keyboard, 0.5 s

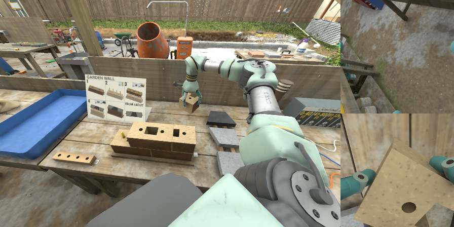R 120 426 596, 0 100 0, 64 0 77, 89, tips 0 -39 146, 55 22 147, -55 22 147. L -665 208 -106, -76 57 31, 54 29 79, 142, tips 0 82 146, 71 -41 147, -71 -41 147. Base. Head -33 41. Camera 1373, 0 66 75, 100 -1 0

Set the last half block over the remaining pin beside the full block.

R> x15 B 15 25 4.6
